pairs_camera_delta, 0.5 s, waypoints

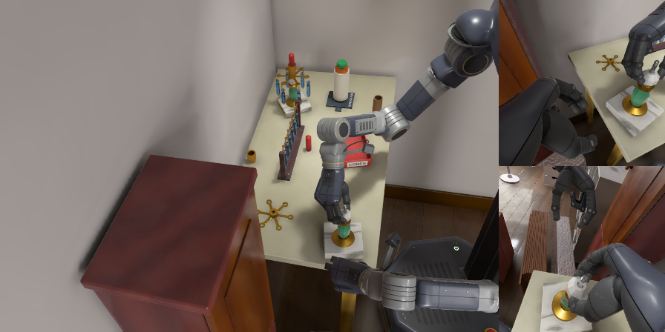R 261 132 1306, 39 74 55, -49 67 -55, 29, tips 15 23 124, 23 67 125, 7 67 125, -10 43 56, -22 42 51. L 255 257 1194, 26 19 95, 94 18 -30, 43, tips 15 -18 124, 24 -76 125, 6 -76 125, -10 -40 66, -22 -39 60. Base. Camera 1215, -11 -67 -73

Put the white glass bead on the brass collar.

R: position x=+0 y=+0 z=+0 grip=+4 thumb thumb_x=+0 thumb_y=-3 thumb_z=+0 index index_x=+0 index_y=+3 index_z=+0 middle middle_x=+0 middle_y=+3 middle_z=+0 ring ring_x=+0 ring_y=+0 ring_z=+0 little little_x=+0 little_y=+0 little_z=+0 | L: position x=+0 y=+0 z=+0 thumb thumb_x=-1 thumb_y=+1 thumb_z=+0 index index_x=+0 index_y=+0 index_z=+0 middle middle_x=+0 middle_y=+0 middle_z=+0 ring ring_x=+0 ring_y=+0 ring_z=+0 little little_x=+0 little_y=+0 little_z=+0 | base forward=+0 left=+0 turn_left=+0.0
